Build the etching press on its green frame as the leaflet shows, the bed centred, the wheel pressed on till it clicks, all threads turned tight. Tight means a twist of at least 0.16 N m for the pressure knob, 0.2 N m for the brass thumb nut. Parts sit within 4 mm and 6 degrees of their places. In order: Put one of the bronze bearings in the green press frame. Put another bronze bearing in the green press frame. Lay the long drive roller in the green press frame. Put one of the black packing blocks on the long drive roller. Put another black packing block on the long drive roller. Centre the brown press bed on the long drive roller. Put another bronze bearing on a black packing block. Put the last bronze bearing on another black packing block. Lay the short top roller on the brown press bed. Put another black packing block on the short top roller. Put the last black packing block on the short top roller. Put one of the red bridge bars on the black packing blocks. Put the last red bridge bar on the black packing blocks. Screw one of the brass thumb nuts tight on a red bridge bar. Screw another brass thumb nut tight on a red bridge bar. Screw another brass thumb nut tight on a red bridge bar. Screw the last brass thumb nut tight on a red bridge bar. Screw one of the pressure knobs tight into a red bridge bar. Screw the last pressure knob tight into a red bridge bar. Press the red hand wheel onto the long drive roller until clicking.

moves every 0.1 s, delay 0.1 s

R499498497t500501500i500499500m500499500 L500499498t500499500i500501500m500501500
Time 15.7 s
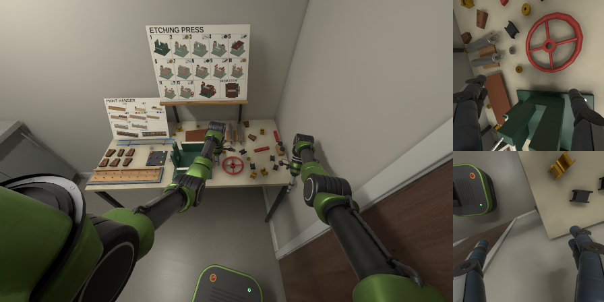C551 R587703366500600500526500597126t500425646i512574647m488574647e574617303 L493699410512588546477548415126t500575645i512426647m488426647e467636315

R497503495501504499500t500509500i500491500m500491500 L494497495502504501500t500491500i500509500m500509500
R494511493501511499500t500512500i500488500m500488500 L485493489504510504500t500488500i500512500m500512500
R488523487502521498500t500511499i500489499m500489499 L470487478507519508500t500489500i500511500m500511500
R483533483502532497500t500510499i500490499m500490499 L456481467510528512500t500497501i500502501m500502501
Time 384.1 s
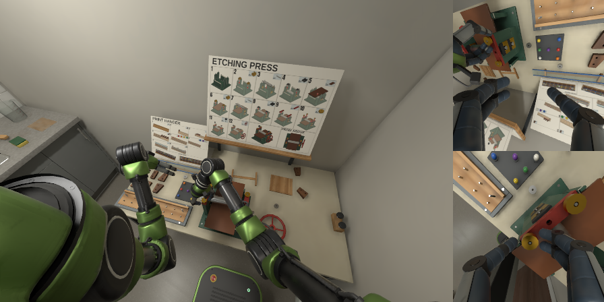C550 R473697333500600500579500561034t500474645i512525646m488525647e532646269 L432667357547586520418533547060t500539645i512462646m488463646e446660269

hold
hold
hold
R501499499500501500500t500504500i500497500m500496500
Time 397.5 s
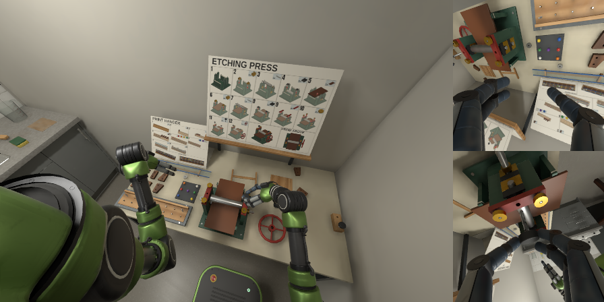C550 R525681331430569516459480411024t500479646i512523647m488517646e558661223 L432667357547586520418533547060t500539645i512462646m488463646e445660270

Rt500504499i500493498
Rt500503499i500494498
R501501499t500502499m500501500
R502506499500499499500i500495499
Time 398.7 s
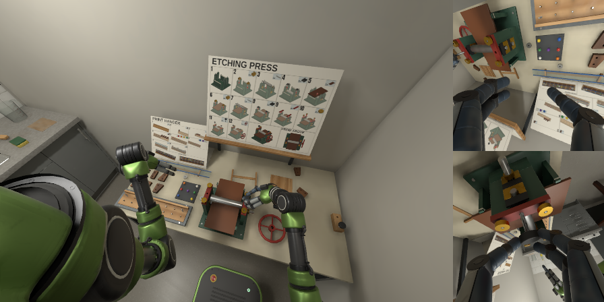C550 R525687331430570515460479411022t500479645i512523647m488515645e558661222 L432667357547586520418533547060t500539645i512462646m488463646e445660270

hold
R501503499
R501506499500501500500t500505498i500491497m500499500
R501506498500507500500t500506498
R500503497500514500500
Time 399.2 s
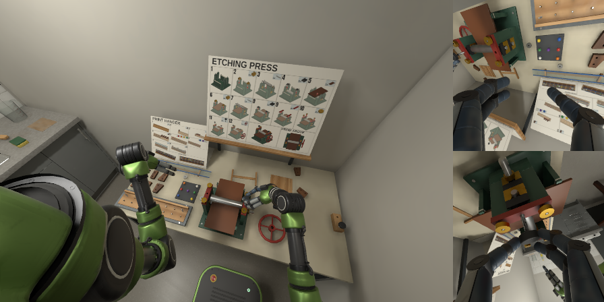C550 R526688331431570515459479411023t500479645i512523647m488515645e558661222 L432667357547586520418533547060t500539645i512462646m488463646e445660270

R499502496500524500500t500509497i500488497m500497499
R498502496500531500500t500511497i500487497m500496499
R498502496500534500500m500495499
R499502496500533500500t500511497i500487497
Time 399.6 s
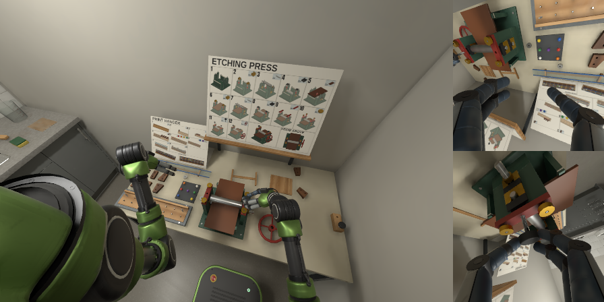C550 R526688331437570533438479425022t500480645i512522646m488514645e558661216 L432667357547586520418533547060t500539645i512462646m488463646e445660270

R499501497500523500500m500496499
R499501499500513500500t500510497i500489497m500498499
Rt500508498i500490498m500499499
Rt500506498i500491498m500500499
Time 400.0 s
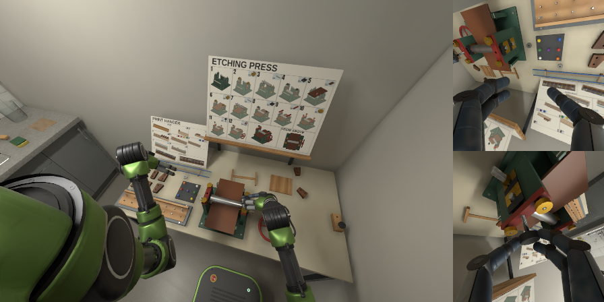C550 R526688331447570547421479442022t500480645i512523646m488514646e561660212 L432667358547586520418533547060t500539645i512462646m488463646e445660270

Rt500505499i500492498
hold
Rt500503499i500496499
R499502499500501500500t500501500i500499500
Rt500499500i500501500m500501500
Rt500497500i500502500m500503500
R499497499500499500500t500496500i500503500m500505500
